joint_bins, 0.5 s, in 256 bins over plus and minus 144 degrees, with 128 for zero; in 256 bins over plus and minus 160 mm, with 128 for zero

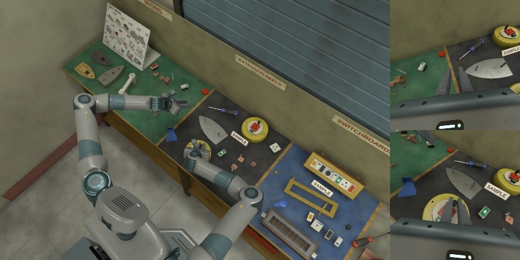R joints 74 -1 -105 95 -154 65 83, 609 222 70, 60 38 -71, 54 -84 0, 14. L joints 81 68 -102 102 -134 35 52, 717 442 133, 70 -9 -71, -12 -99 0, 24. Torso joints 771. Camera 105 -362 1657, 30 38 -88, 71 -70 -6

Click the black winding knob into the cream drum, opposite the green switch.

128 128 129 129 128 129 128 0 128 128 128 128 128 128 128 47 128
